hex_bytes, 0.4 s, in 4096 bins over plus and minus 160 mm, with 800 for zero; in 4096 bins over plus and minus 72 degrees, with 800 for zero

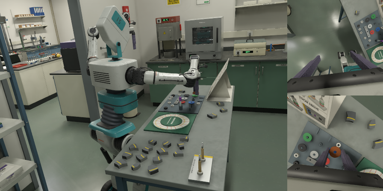R 346 594 1691, 1 100 1, 4 1 -100, 49. L -151 242 2000, 0 100 0, 74 0 -67, 128. Base. Camera 1519, -3 32 95, 100 10 0

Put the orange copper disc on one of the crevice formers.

7C0DBC702800800800AD5800800800800800800000800800800
